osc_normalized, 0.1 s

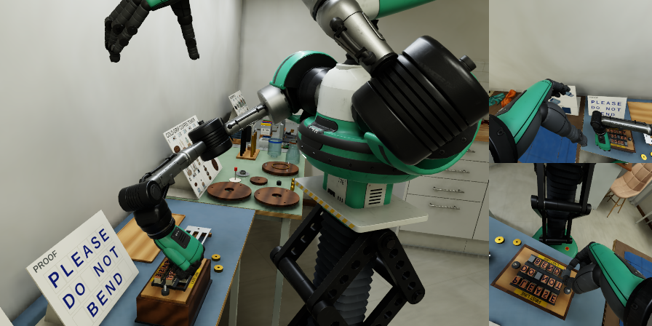R 390 -18 125, 5 -35 -94, -86 46 -22, 3, tips 15 34 124, 16 59 125, 7 46 63, -10 43 56, -22 42 51. L 453 83 596, 0 -35 -94, -100 0 0, 96, tips 15 12 123, 21 -106 124, 4 -106 125, -13 -107 122, -28 -104 102. Base. Camera 524 677 611, -34 -89 -31, -94 34 6

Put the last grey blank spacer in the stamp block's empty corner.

[0.001, -0.002, -0.027, 0.003, -0.007, 0.000, 0.99, 0.000, 0.000, 0.000, 0.000, 0.000, 0.000, 0.000, 0.000, 0.000, 0.000, 0.000, 0.000, 0.000, 0.000, 0.000, 0.000, 0.000, 0.000, 0.000, 0.000, 0.000, -1.00, 0.000, 0.000, 0.000, 0.000, 0.000, 0.000, 0.000, 0.000, 0.000, 0.000, 0.000, 0.000, 0.000, 0.000, 0.000, 0.000, 0.000, 0.000]
